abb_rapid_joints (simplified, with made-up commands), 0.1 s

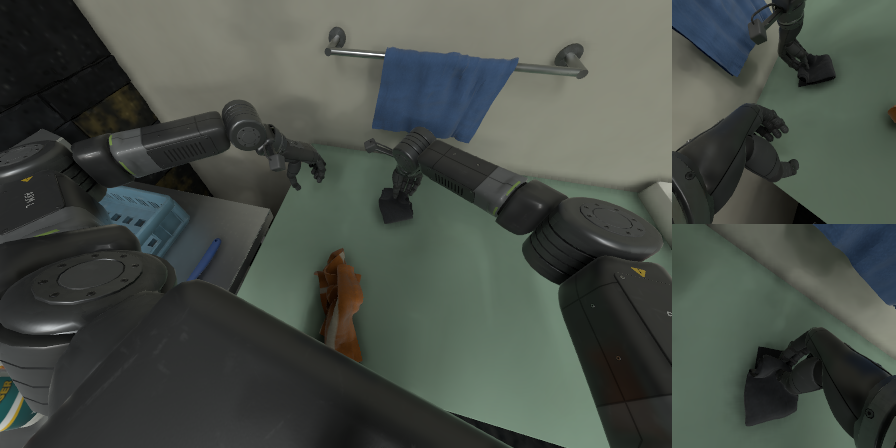R joints 81 -2 -93 58 58 -70 66, 568 76 52, -20 0 -98, 98 2 -20, 3, tips 14 40 123, 21 58 125, 3 59 126, -13 52 121, -28 53 109. L joints 58 77 -61 117 77 -53 7, 432 298 132, 0 0 -100, -84 54 0, 46, tips 15 -16 124, 21 -77 125, 4 -77 125, -13 -78 121, -28 -80 109. Torso joints 299. Base. Head 26 54. Camera 75 35 577, 49 25 -83, 43 -90 -1
T_ROB_R: MoveAbsJ [80.6,-1.6,-93.3,58.5,58.2,-69.6,65.8], v10, fine, tool0;
T_ROB_R: g_MoveTo 3.0;
T_ROB_R: Set_thumb [13.9,40.3,123.0];
T_ROB_R: Set_index [20.5,57.6,125.5];
T_ROB_R: Set_middle [3.1,59.0,126.3];
T_ROB_R: Set_ring [-13.0,52.1,121.5];
T_ROB_R: Set_little [-27.6,52.7,109.4];
T_ROB_L: MoveAbsJ [58.2,76.8,-61.5,117.2,76.9,-52.6,7.1], v10, fine, tool0;
T_ROB_L: g_MoveTo 45.7;
T_ROB_L: Set_thumb [15.0,-16.4,124.1];
T_ROB_L: Set_index [21.2,-77.2,125.2];
T_ROB_L: Set_middle [3.6,-77.0,125.3];
T_ROB_L: Set_ring [-12.7,-77.6,121.5];
T_ROB_L: Set_little [-28.0,-79.5,109.1];
Set_torso [298.8];
Set_base [0.0,0.0,0.0];
Set_head [25.7,54.4];

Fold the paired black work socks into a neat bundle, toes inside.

T_ROB_R: MoveAbsJ [80.0,-3.5,-93.1,54.2,58.4,-69.6,65.5], v200, fine, tool0;
T_ROB_R: g_MoveTo 0.0;
T_ROB_R: Set_thumb [18.0,64.9,111.6];
T_ROB_R: Set_index [19.7,41.0,118.7];
T_ROB_R: Set_middle [4.1,48.3,121.8];
T_ROB_R: Set_ring [-12.9,51.4,121.2];
T_ROB_L: g_MoveTo 46.0;
T_ROB_L: Set_thumb [15.1,-16.1,124.1];
T_ROB_L: Set_index [21.1,-76.5,125.2];
T_ROB_L: Set_middle [3.6,-76.6,125.3];
T_ROB_L: Set_ring [-12.6,-76.9,121.5];
T_ROB_L: Set_little [-27.9,-79.7,109.1];
Set_base [-0.1,0.2,0.0];
